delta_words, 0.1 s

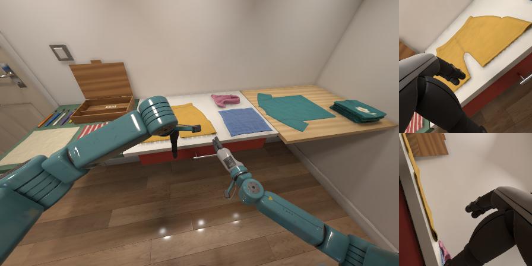R 105 473 406, 5 50 86, -58 -69 44, 96, tips 15 -12 123, 21 106 124, 4 106 125. L -97 364 350, 0 100 0, 21 0 -98, 96, tips 15 12 123, 21 -106 124, 4 -106 125. Base. Head -12 42. Camera 636, 0 67 74, 100 0 0

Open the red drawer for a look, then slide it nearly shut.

R left 16 down 23 near 13 tipnear 8 cw 4 tipleft 14t500500500 L right 0 B500500500
